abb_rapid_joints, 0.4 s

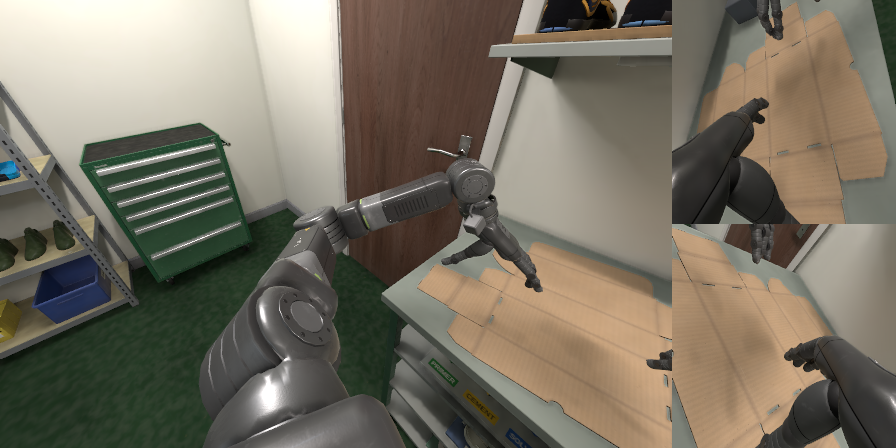R joints 66 13 -55 78 65 -65 -12, 564 56 921, 6 12 -99, 46 88 14, 96, tips 15 -12 123, 21 106 124, 4 106 125, -13 107 122, -28 104 102. L joints 50 63 -29 101 82 -86 -16, 461 349 952, -12 11 -99, -73 67 16, 96, tips 17 31 114, 26 -143 97, 4 -138 112, -17 -141 101, -38 -121 88. Torso joints 270. Base. Head 70 34. Camera 53 86 1377, 25 78 -57, 94 -34 -6
T_ROB_R: MoveAbsJ [66.1,13.0,-54.5,78.0,65.2,-65.2,-12.3], vmax, fine, tool0;
T_ROB_R: g_MoveTo 96.0;
T_ROB_R: Set_thumb [15.0,-12.1,123.1];
T_ROB_R: Set_index [21.1,105.7,124.2];
T_ROB_R: Set_middle [4.0,106.3,125.3];
T_ROB_R: Set_ring [-12.5,106.7,121.6];
T_ROB_R: Set_little [-28.1,104.4,102.2];
T_ROB_L: MoveAbsJ [49.6,62.8,-29.4,101.5,82.4,-85.7,-15.7], vmax, fine, tool0;
T_ROB_L: g_MoveTo 96.0;
T_ROB_L: Set_thumb [17.3,31.1,113.8];
T_ROB_L: Set_index [26.4,-143.0,96.9];
T_ROB_L: Set_middle [4.4,-137.7,111.9];
T_ROB_L: Set_ring [-17.3,-141.1,100.6];
T_ROB_L: Set_little [-37.5,-121.3,87.8];
Set_torso [270.1];
Set_base [0.0,0.0,0.0];
Set_head [70.0,33.9];

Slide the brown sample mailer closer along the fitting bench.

T_ROB_R: g_MoveTo 76.4;
T_ROB_R: Set_thumb [75.5,48.5,108.3];
T_ROB_R: Set_index [25.1,134.1,107.1];
T_ROB_R: Set_middle [4.0,133.4,118.3];
T_ROB_R: Set_ring [-14.5,121.7,115.6];
T_ROB_R: Set_little [-31.1,108.4,99.2];
T_ROB_L: Set_thumb [17.3,31.2,113.8];
T_ROB_L: Set_index [26.7,-142.5,97.7];
T_ROB_L: Set_middle [4.4,-145.5,108.1];
T_ROB_L: Set_ring [-17.3,-145.3,97.8];
T_ROB_L: Set_little [-38.9,-125.5,82.3];
Set_base [0.2,-0.2,0.0];
